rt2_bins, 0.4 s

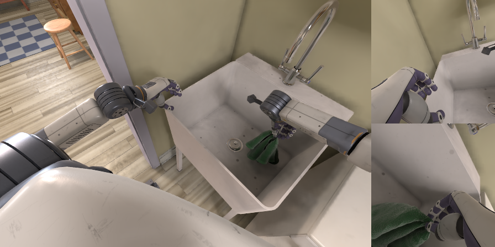R 612 -140 259, -24 -23 -94, 88 -46 -11, 0, tips 17 42 124, 21 59 126, 3 49 126, -12 47 122, -27 49 110. L 457 252 423, 37 -33 -87, -92 -2 -38, 40, tips 15 -19 124, 21 -75 126, 4 -75 125, -13 -75 122, -28 -77 109. Base. Camera 114 32 873, 50 26 -83, 45 -89 0

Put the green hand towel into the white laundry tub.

0 128 128 65 127 126 127 255 128 128 128 128 128 128 128 128 128 128 128 128 128 128 128 128 128 128 128 128 128 148 128 128 128 128 128 128 128 128 128 128 128 128 128 128 128 128 128 128
